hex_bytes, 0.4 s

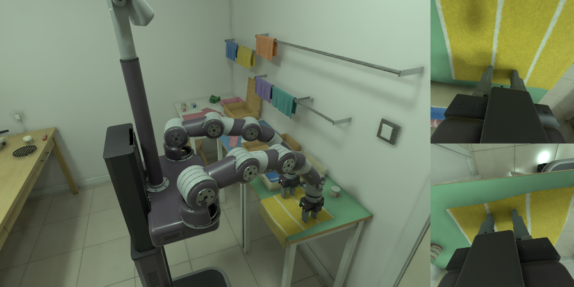R 381 911 834, 1 100 1, -93 1 -38, 41. L 322 911 997, -1 100 0, -94 -1 -34, 41. Base. Camera 927, -3 50 86, 100 6 0

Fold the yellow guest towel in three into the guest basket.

8008058338008008009078037FF837800800800908800800800
